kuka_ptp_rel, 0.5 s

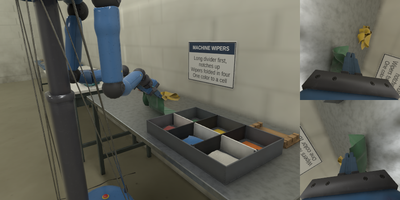R joints -40 -8 104 -25 -60 -45, 469 8 135, 69 10 -72, -72 2 -69, 2. L joints -4 -18 113 -14 -52 -78, 472 227 133, 68 13 -72, 72 0 69, 2. Torso joints 815. Base. Camera -281 -1105 512, 50 82 -29, 85 -53 -5

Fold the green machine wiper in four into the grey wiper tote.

R: PTP_REL {A1 -4.70, A2 -3.69, A3 -2.17, A4 -3.00, A5 2.07, A6 7.08}
R: GRIP(0.1)
L: PTP_REL {A1 -0.66, A2 -5.08, A3 -2.22, A4 -1.61, A5 5.37, A6 2.66}
L: GRIP(0.0)
